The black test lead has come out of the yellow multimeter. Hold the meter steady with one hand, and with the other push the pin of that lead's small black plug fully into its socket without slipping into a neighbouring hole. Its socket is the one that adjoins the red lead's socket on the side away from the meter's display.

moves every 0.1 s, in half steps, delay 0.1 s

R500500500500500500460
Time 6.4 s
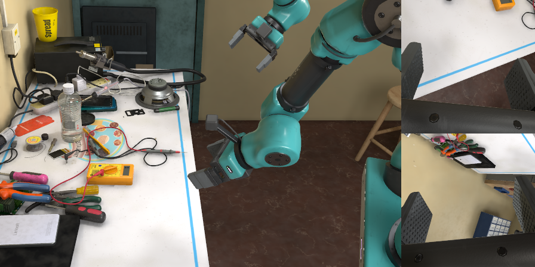C530 R536643601436568464575543449094 L509663495429559539539487591094

R490504497500498500460 L494506507493512503500
R471512492501496497460 L484518519479530506500
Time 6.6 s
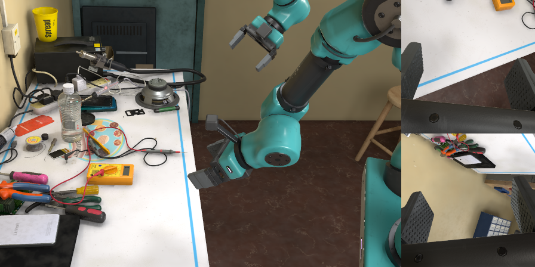C530 R536643601436568464575543449085 L509663495429559539540488591094

R453520488504494494500 L477526528467550509500
R440524485505494492500 L476530531458566514500
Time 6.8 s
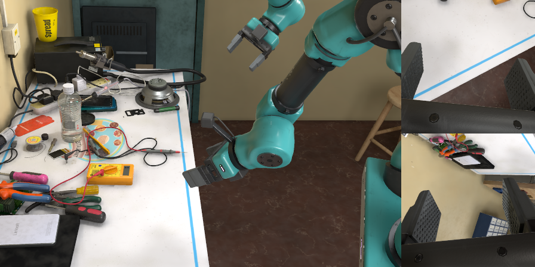C530 R532645600438569463576542451067 L506666498433561543553498585094

R433528481505492492500 L475532529452576519500
R428532481508492493500 L475530529449582522500
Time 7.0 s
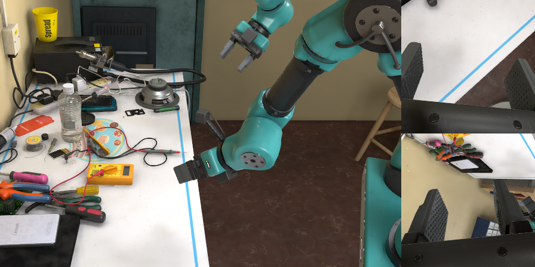C530 R525648598442572463579540454050 L504669501442565549574515566094

R424532482510494492500 L477528528448586527500
R422532481512494491500 L480528525448588527500
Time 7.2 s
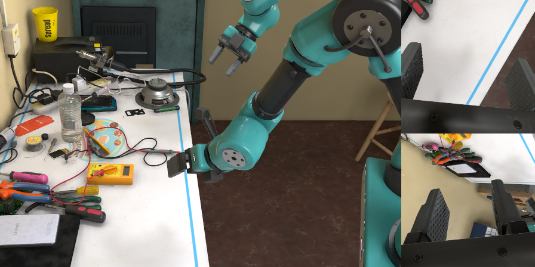C530 R517651596445575463582539457050 L501673504452571552588533535094

R422532481513496490500 L482528524449588528500
R424532482514498492500 L483526522449586528500
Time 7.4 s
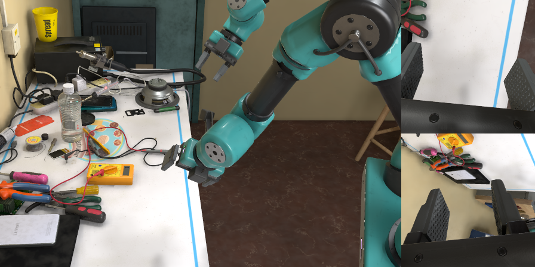C530 R508655595449579466584538461050 L499676507463577552589545497094

R427530483515498494500 L483524517453580527500
R434526485513500495500 L486518514458572525500
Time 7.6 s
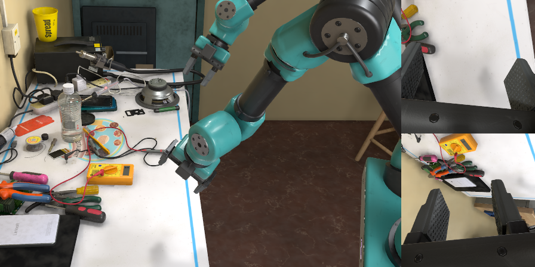C530 R500659593452582470586537464050 L497679510470583548576550460094

R437526486513502495500 L486518514459570522500
R435528487514502497500 L484518515457574523500
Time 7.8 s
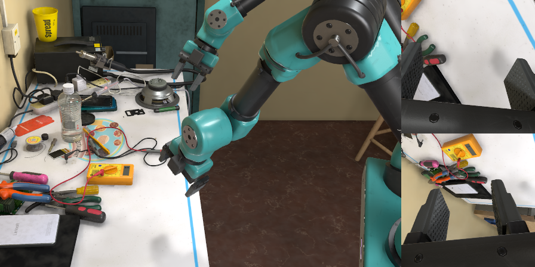C530 R493661591454585474587536466050 L495681511475587542557548433094

R425530484516502498500 L482522515454582524500
R423530483517504500500 L482522514450586526500
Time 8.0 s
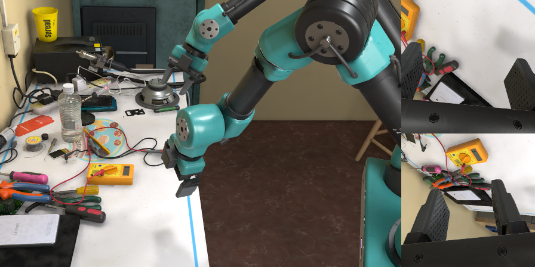C530 R486665590455587479587537467050 L494683513478592534530539413094

R421532484516504502500 L482522514447588525500
R421532485517506504500 L480520514447588523500
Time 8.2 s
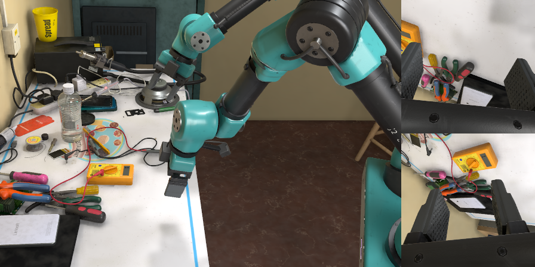C530 R477668588455588485587539469050 L492685514478595523495522403094

R421530484515506505500 L478518515446586521500
R420530482514506508500 L480518514446586521500
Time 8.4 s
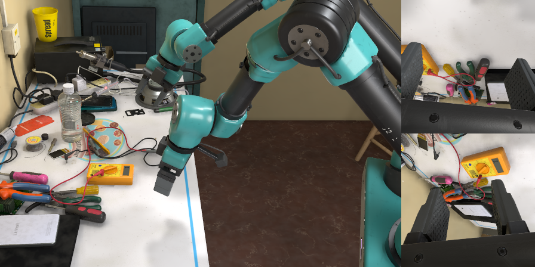C530 R468672586454588491586542469050 L489688516476596511462501408094

R421530485514508509500 L481518516445586519500
R419530484513508512500 L476518516443584518500
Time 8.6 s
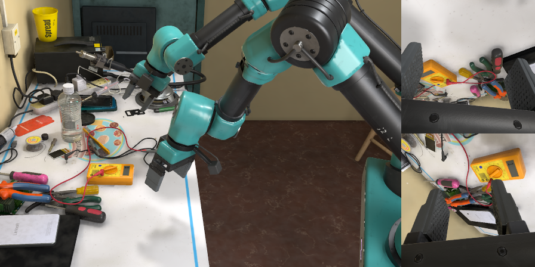C530 R459675584452587497584545470050 L487689517470595499434479427094

R419530484511506513500 L476520516441582519500
R421534484510506513500 L477520518440582517500
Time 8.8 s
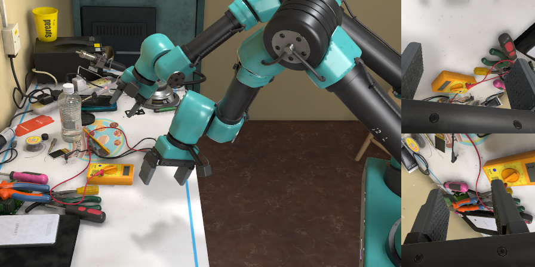C530 R451679582448585502581550470050 L484691519462592489418461458094

R421534485510508513500 L476518520438582518500
R421536485508508514500 L472518522436580518500
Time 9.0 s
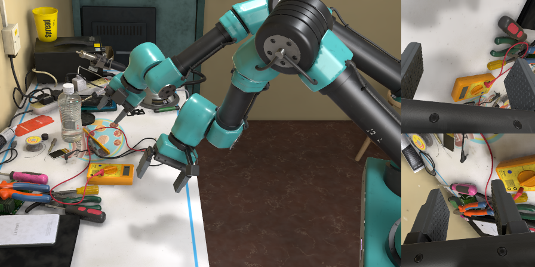C530 R442682580445583507578555470050 L482694521451586482413450496094

R423538485507506517500 L473520524434578519500
R426544486505506518500 L472522528433576520500
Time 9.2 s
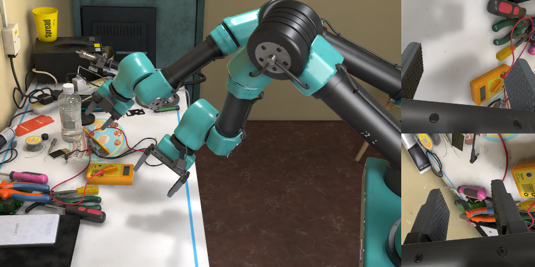C530 R434687579441580511574559469050 L479696524440577479422448535094

R433548487504508516500 L471524531431574522500
R443548490503506514500 L468526534431570527500
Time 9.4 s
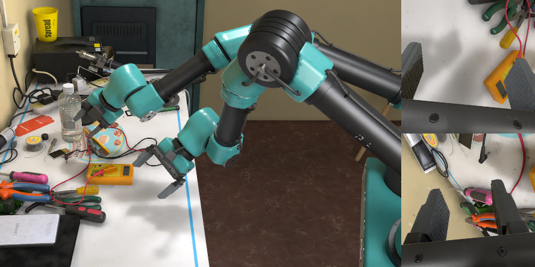C530 R426692577436576514570564468050 L476698527428566479441456568094

R454544492502504510500 L466528539432566529500
R469538497501504508500 L467530541439556530500
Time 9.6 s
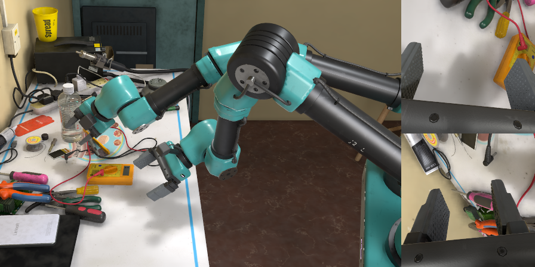C530 R420697576433573516566568468050 L472701531417553484466473590094

R480528499 L468528538450544530500
R488516502 L473528534469528520500
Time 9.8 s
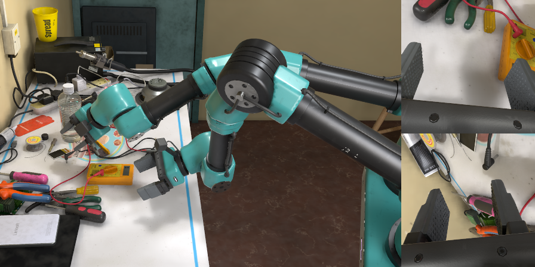C530 R417701575432571517564569467050 L469704536409540491487491599094

R496506500 L479526528489512511500
L487514516498504505500
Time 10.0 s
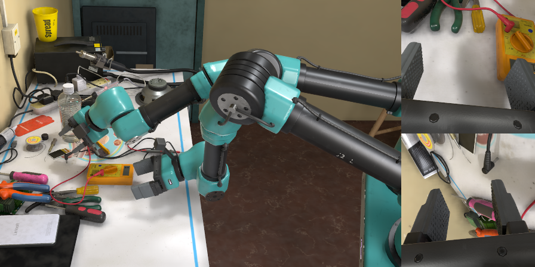C530 R417702575432571517564569467050 L467706538406535495495499600094

L495504504
hold
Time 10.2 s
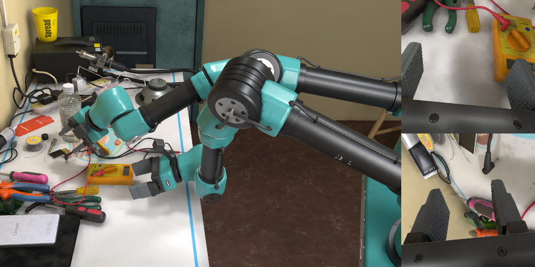C530 R416702575432571517564569467050 L465708540405532496496501600094

hold
R502512506496504501471
R506524510493506503500
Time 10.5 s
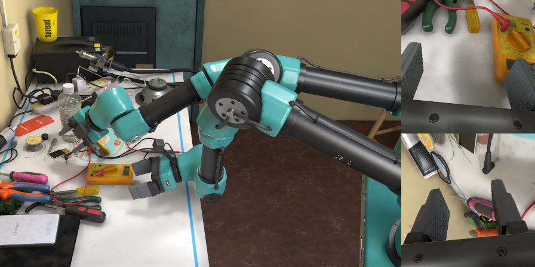C530 R416702575432571517564569467050 L465708540405532496496500600094

R506534515490508502500
R502536516490508502500
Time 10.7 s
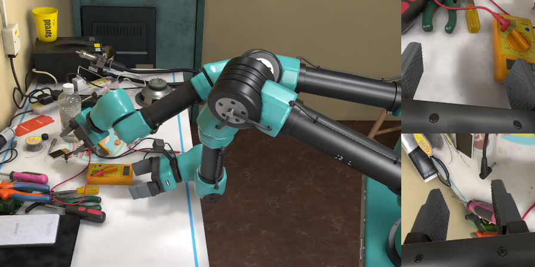C530 R417705577431571517562569464050 L465708540405532496496500600094

R500538517492508501500
R496532517
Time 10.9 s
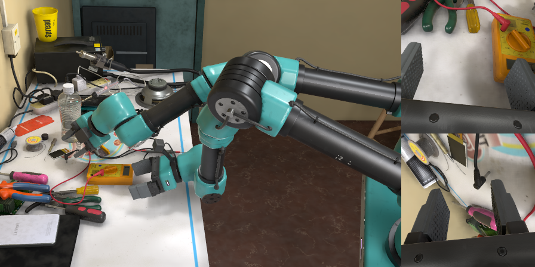C530 R417709578432571516561568459045 L465708540406533496496500600094

R494524511498502501500
R495520508
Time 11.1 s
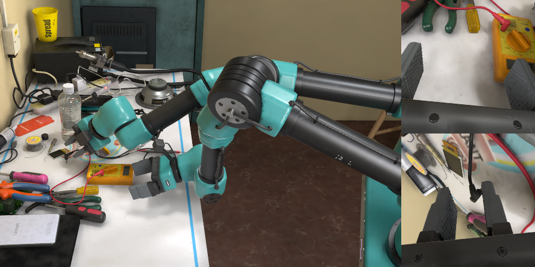C530 R417712580432571517560567457027 L465708540406533496496500600094

hold
R500504500
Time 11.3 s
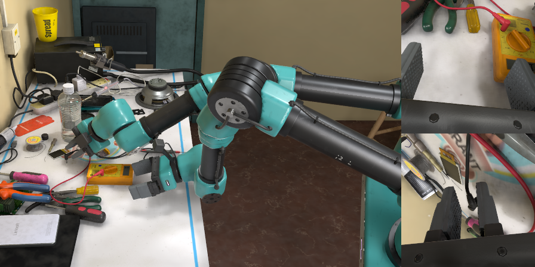C530 R417714581432571516559567456021 L465708540406533496496500600094

hold
hold
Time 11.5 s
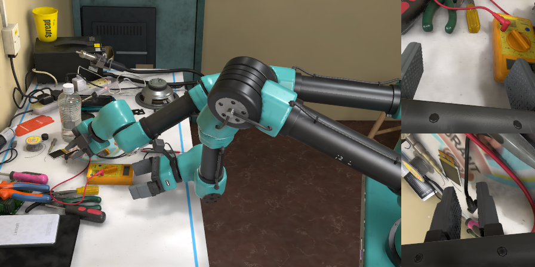C530 R417715581432571516559567456021 L465708540406533496496500600094

R495504504
R493508505500502500497
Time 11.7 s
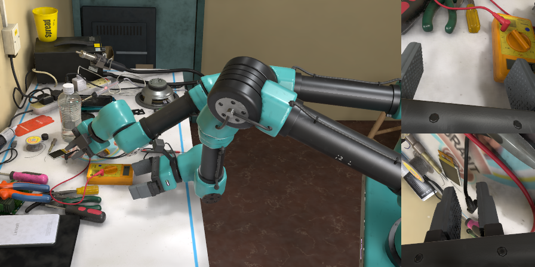C530 R417715581432571517559567456021 L465708540406533496496500600094

R494508502
hold
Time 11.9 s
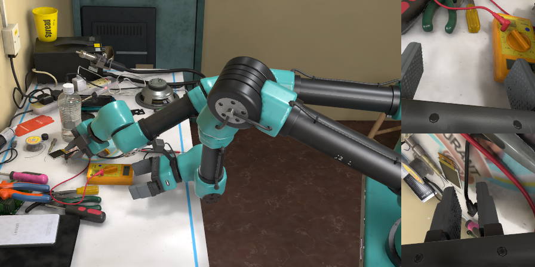C530 R416716582432571517559567456018 L465708540406533496496500600094

R498502501
hold
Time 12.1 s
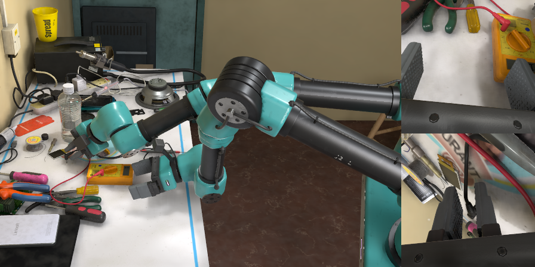C530 R416716582432571517559567455018 L465708540406533496496500600094

R500500500500500500482
hold
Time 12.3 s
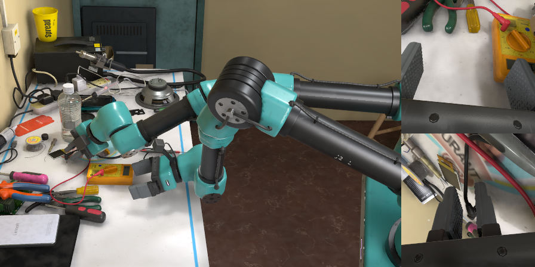C530 R415717582432571517559567455018 L465708540406533496496500600094

hold
hold
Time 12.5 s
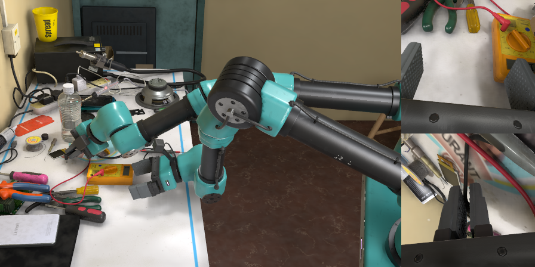C530 R415716582432571517559567456008 L465708540406533496496500600094

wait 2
R503480497501498497500
R506458493502494495500
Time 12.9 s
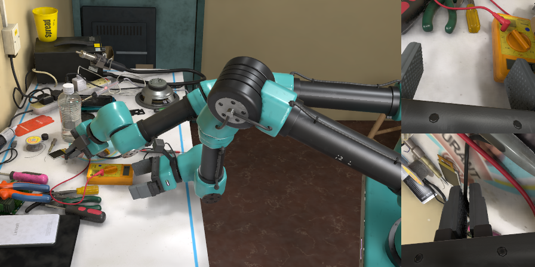C530 R415716582432571517559567456007 L465708540406533496496500600094

R507446491509488490500
R510452487515482483500
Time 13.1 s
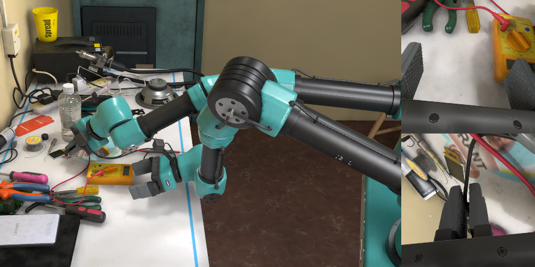C530 R416713581432572517560567457007 L465708540406533496496500600094

R514458482515476477500 L499500509
R519470478510470477500 L496500519
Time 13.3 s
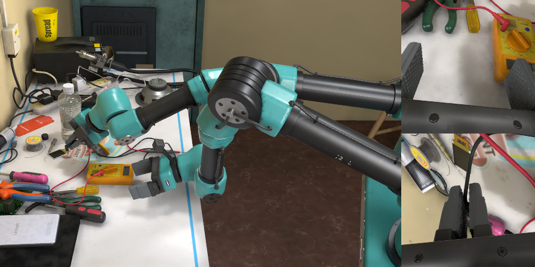C530 R417706580436575516568565465007 L465708540406533496496500600094

R520482475504462477500 L496500527
R520492475500456478500 L493498533
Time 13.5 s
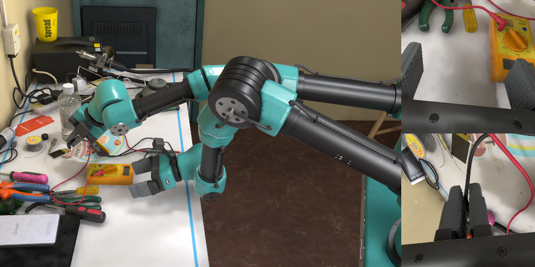C530 R419703577441580512576560476007 L465708542406533496496500600094

R521498472494450485500 L491496538
R521502472490446491500 L491496542
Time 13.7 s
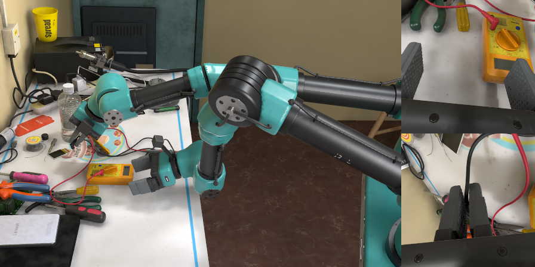C530 R421702575446584503584554489007 L464708546406533496496500600094

R522502474486440497500 L492498546
R525504471482436503500 L492500546
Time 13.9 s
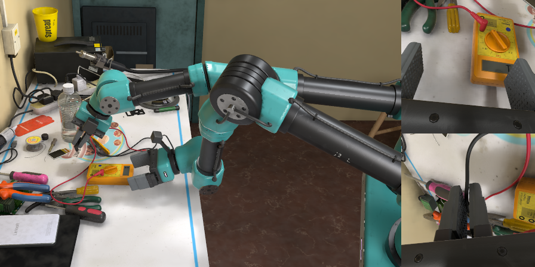C530 R423702572450586489586551504007 L463707550405532496496500600094

R528502472478436511500 L491504542
R530504471478438515500 L488514535
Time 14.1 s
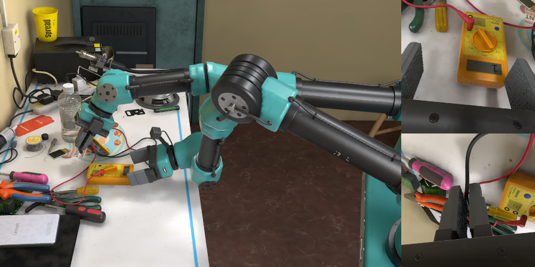C530 R425702568454584472583552521007 L462707555406533496496500600094

R528506474479448517500 L488520520
R527510476482458514500 L490524508500502500491
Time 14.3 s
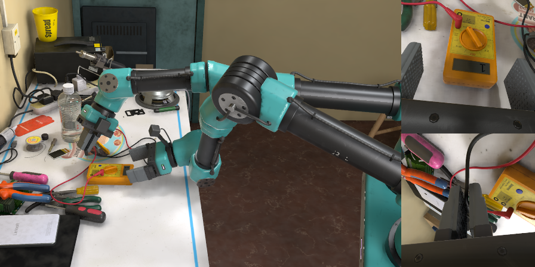C530 R428702565457579455573559535007 L461709559406533496496500600094

R524512480488472507500 L494522500
R521516483491484499500 L494516500500500500466
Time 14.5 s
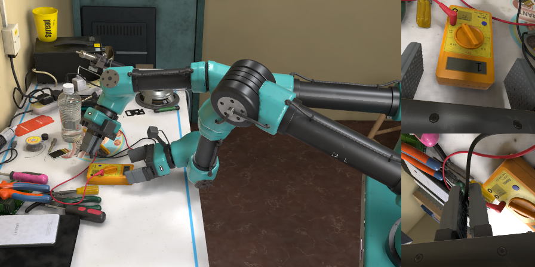C530 R431703562461573443563566541007 L460712560406533497497500600090

R512508493 L498508501
R506504498499498498500
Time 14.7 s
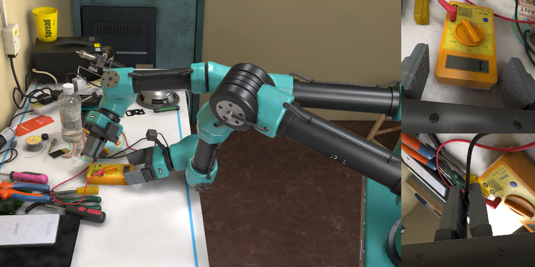C530 R433704560465570438560568543007 L459713561406533497497500600076

hold
hold
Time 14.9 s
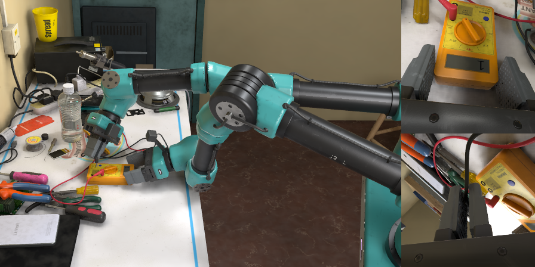C530 R434705560466570438560567543007 L459714560406533497497501600069

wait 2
R500508496
R503514490
